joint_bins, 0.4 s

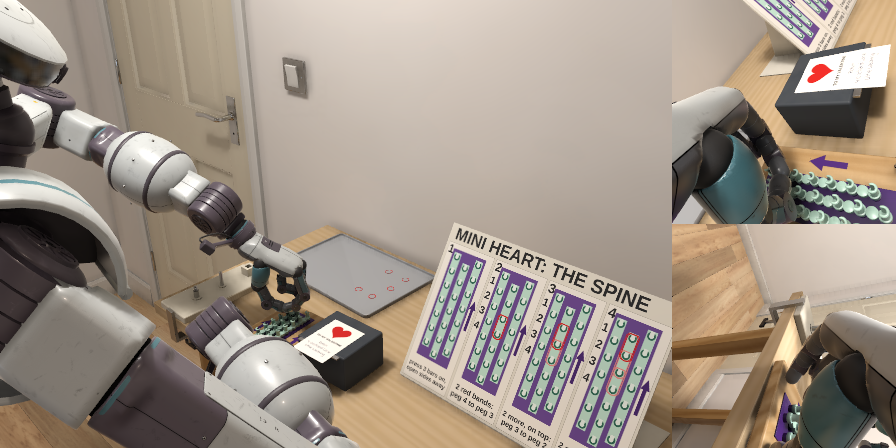R joints 64 33 -84 131 14 -50 -17, 445 149 32, 63 20 -75, -24 97 6, 43, tips 13 15 151, 21 103 153, 9 54 93. L joints 101 68 -106 127 44 -36 43, 562 181 60, 1 -8 -100, -80 60 -5, 0, tips 24 -49 133, 28 -63 135, 9 -56 79. Torso joints 476. Camera 20 -893 832, 48 76 -44, 83 -55 -5

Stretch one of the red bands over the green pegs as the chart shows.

127 128 128 127 128 129 128 105 127 129 129 128 128 128 128 128 128 156 122 99 113 212 156 17 0 128 128 128 128 128 128 128 128 128 129
